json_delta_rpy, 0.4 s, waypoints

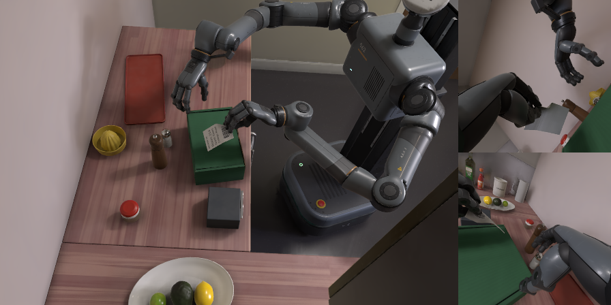R 718 -73 161, 1 29 -96, 86 49 16, 70, tips 17 3 124, 27 89 124, 6 90 124, -16 90 121. L 651 70 198, 88 9 -46, -46 32 -82, 0, tips 17 -41 122, 24 -53 123, 6 -51 123, -13 -47 121. Base. Camera 925 726 1135, -22 -50 -84, -95 32 5

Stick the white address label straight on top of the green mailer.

{"right": {"position": {"x": 14.9, "y": 8.7, "z": -0.8}, "rotation": {"roll": -0.7, "pitch": -7.3, "yaw": 16.0}, "thumb": {"thumb_x": 0.2, "thumb_y": 0.8, "thumb_z": 0.0}, "index": {"index_x": 0.5, "index_y": 0.1, "index_z": 0.0}, "middle": {"middle_x": 0.0, "middle_y": 0.2, "middle_z": 0.0}, "ring": {"ring_x": 0.1, "ring_y": 0.2, "ring_z": 0.0}}, "left": {"position": {"x": -6.5, "y": -42.3, "z": -25.0}, "rotation": {"roll": 11.2, "pitch": -9.7, "yaw": -4.8}, "thumb": {"thumb_x": 1.8, "thumb_y": -6.9, "thumb_z": -1.8}, "index": {"index_x": 0.0, "index_y": 4.0, "index_z": -1.6}, "middle": {"middle_x": 0.0, "middle_y": 1.9, "middle_z": -1.1}, "ring": {"ring_x": -0.1, "ring_y": 0.1, "ring_z": 0.0}}}
